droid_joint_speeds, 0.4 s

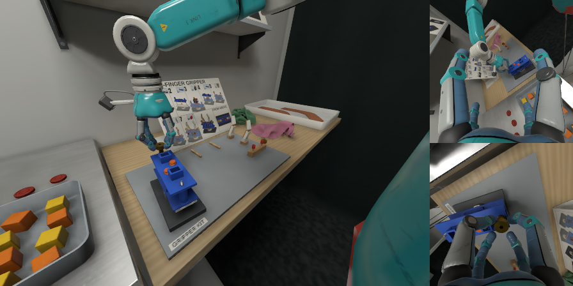R joints 90 46 -96 92 -82 68 -49, 483 -175 1007, -1 0 -100, 34 -94 0, 31, tips 0 -22 123, 22 0 123, 0 22 123, -22 0 123. L joints 52 42 -16 111 -75 77 -114, 419 92 1265, 0 -89 -46, -100 -1 0, 126, tips 0 73 123, 73 0 123, 0 -73 123, -73 0 123. Torso joints 557. Base. Head -42 28. Camera 144 -61 1180, 66 -59 -47, -67 -74 0

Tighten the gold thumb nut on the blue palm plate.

[-0.09, -0.01, 0.13, -0.02, -0.07, 0.11, -2.23, 0.76, 0.000, 0.000, 0.000, 0.000, 0.000, 0.000, 0.000, 0.000, 0.000, 0.000, 0.000, 0.000, 0.00, 0.00, 0.00, 0.00, 0.00, 0.00, 0.00, 0.00, 0.000, 0.000, 0.000, 0.000, 0.000, 0.000, 0.000, 0.000, 0.000, 0.000, 0.000, 0.000, 0.001, 0.000, 0.000, 0.000, 0.00, 0.00]
